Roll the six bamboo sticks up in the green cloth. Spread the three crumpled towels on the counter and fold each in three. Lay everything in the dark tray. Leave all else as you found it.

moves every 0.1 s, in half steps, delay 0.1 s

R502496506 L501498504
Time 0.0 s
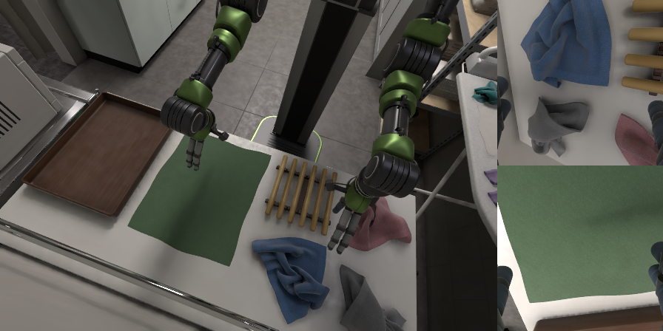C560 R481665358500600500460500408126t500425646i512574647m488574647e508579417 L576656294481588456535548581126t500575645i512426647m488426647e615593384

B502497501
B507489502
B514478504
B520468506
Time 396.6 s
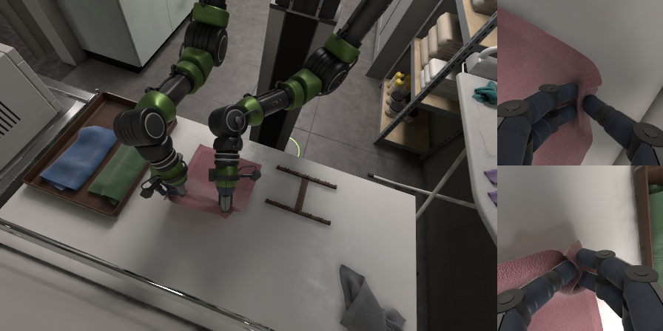C560 R460658317477597498413480544000t500488645i512505647m488503646e483609409 L500659308500595469502469405002t500510646i512490647m488491647e568614396

hold
R496500501 L509502496t500483492
R495502497 L509502494
R496504493499498502500 L506504490498498499500
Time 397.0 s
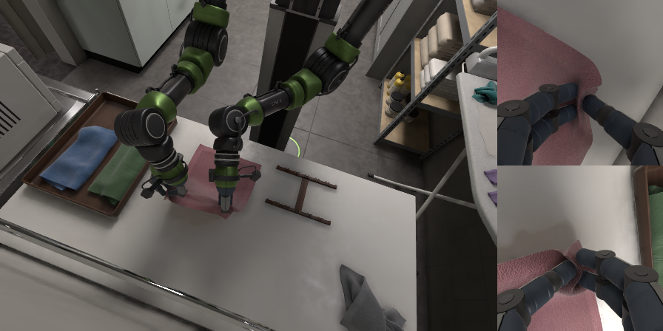C560 R460658317477597498413480544000t500488645i512505647m488503646e483609408 L500660307500595469502469405002t500510646i512490647m488491647e568613396

R497506488 L505506486
R498508486 L502508485
R498508486499498504500 L502506485498500500500
R499506490 L501504489
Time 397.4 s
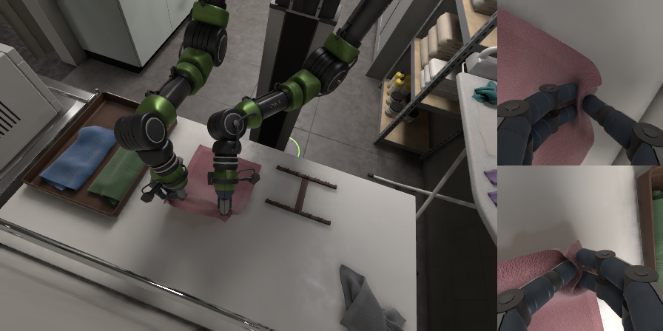C560 R460660314476597497412480543000t500488645i512505647m488503646e483607407 L500661305500595468502468405002t500510646i512490647m488492647e567613394

R499504494499498502500 L504502493
L503500495498498499500
hold
R498498500
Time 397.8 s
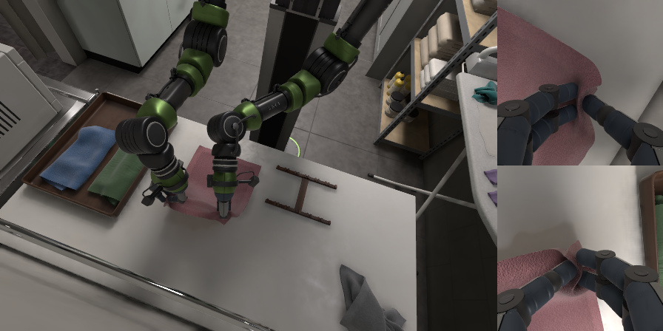C560 R460660314476597496412480543000t500488645i512505647m488503646e483607406 L499661304501594467502467406002t500510646i512490647m488492647e566612394

hold
hold
R500502502 L506504499
R500514502e499514496 L506516499e499516496
R500534502e499532496 L506534500e499534496
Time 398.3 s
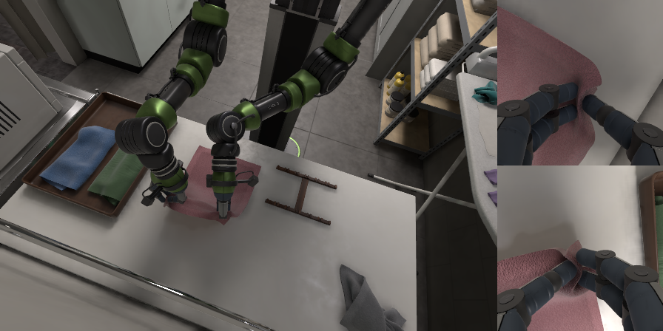C560 R460661313476597496412480543000t500488645i512505647m488503646e483608406 L499662304501594467502467406002t500510646i512490647m488492647e566613394

R499552502e499546496 L506552500e499548496
R498562500e499548496 L506562499e499550496
R498560500e499548496 L506560499e499550496
R499554502e499548496 L506554499e499550496
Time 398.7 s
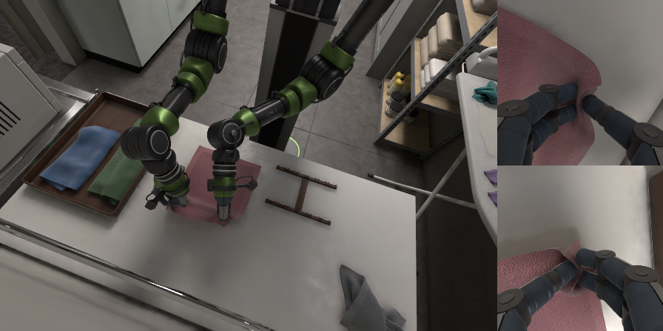C560 R460672313476597496412480543000t500488645i512505647m488503646e483616406 L499672304501594467502467406002t500510646i512490647m488492647e566622394

R499542502e499548496 L506546500e499550496
R499530502e499544496 L504532501e499544496
hold
hold
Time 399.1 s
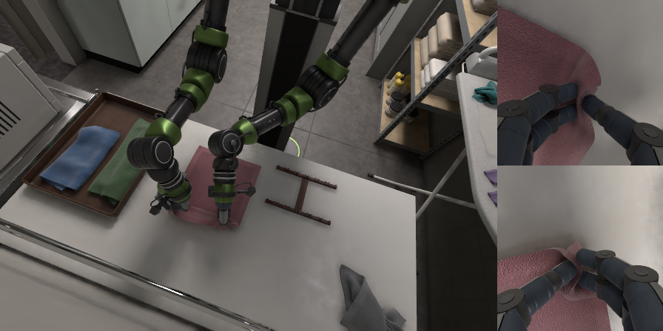C560 R460678313476597496412480543000t500488645i512505647m488503646e483625406 L499679304501594467502467406002t500510646i512490647m488492647e566630394

L506498499
hold
hold
hold
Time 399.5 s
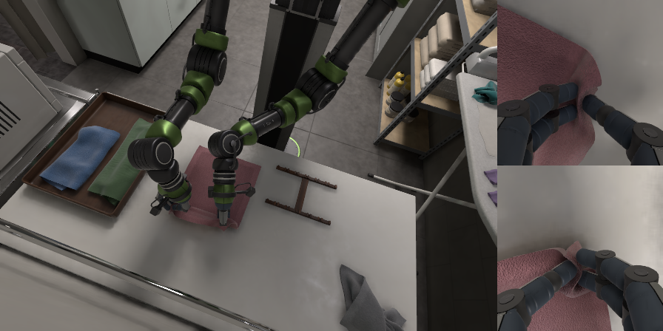C560 R460678313476597496412480543000t500488645i512505647m488503646e483625406 L499679304501594467502467406002t500510646i512490647m488492647e566630394

hold
R498498499 L503500497
R497498495501498504500 L502500493500498500500
R495498489501498506500 L501500487498496500500
R494498485502498510500 L500500484496494501500
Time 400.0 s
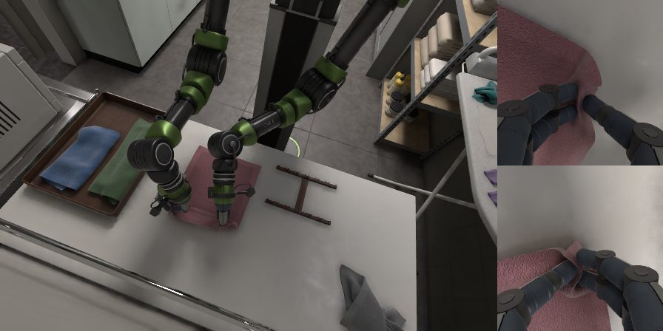C560 R459678312475597497412479542000t500488645i512505647m488503646e482624405 L499679304501594467502467406002t500510646i512490647m488492647e566629393

R491500480505498511500 L498500478494494500500
R490502476505496511500 L495500474494492500500
R487502472505496511500 L495502472494492500500
R487504472505496513500 L497502472494492500500
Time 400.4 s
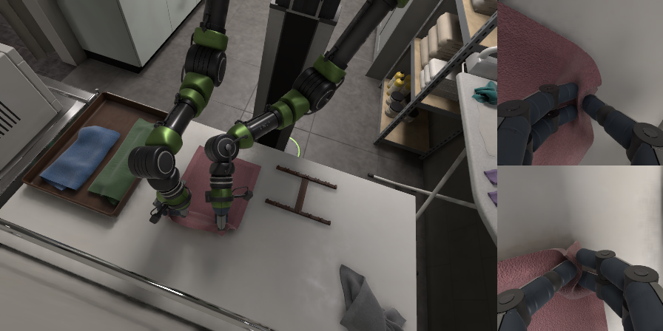C560 R458678308470595499413473540000t500488645i512505647m488503646e482620400 L497679299502593463506463407002t500510646i512490647m488491647e562627391

R487504472505498513500 L497504472494492500500
R489504474505498513500 L497504472493492498500
R489506474505498513500 L499506473491492498500
R489508474505496511500 L499508473491494498500
